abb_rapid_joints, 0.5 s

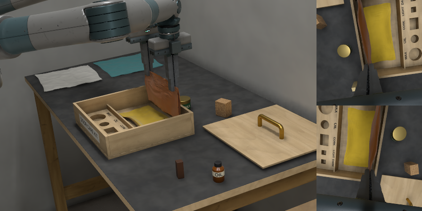R joints 106 53 -110 99 -82 82 -46, 612 -361 154, 0 0 -100, 100 0 0, 3. L joints 102 -9 -104 67 107 -80 -17, 613 -171 154, 0 0 -100, -100 0 0, 3. Torso joints 723. Base. Camera -74 -1775 741, 38 85 -38, 90 -44 -9
T_ROB_R: MoveAbsJ [106.4,53.4,-109.6,99.2,-81.5,82.1,-46.2], vmax, fine, tool0;
T_ROB_R: g_MoveTo 2.5;
T_ROB_L: MoveAbsJ [101.6,-9.0,-104.2,67.2,106.6,-80.0,-16.9], vmax, fine, tool0;
T_ROB_L: g_MoveTo 2.5;
Set_torso [723.1];
Set_base [0.0,0.0,0.0];

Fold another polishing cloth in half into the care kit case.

T_ROB_R: MoveAbsJ [104.2,56.0,-111.0,104.8,-87.1,76.7,-42.4], vmax, fine, tool0;
T_ROB_R: g_MoveTo 0.0;
T_ROB_L: MoveAbsJ [100.3,-8.1,-106.5,73.8,101.8,-75.3,-10.9], vmax, fine, tool0;
T_ROB_L: g_MoveTo 0.0;
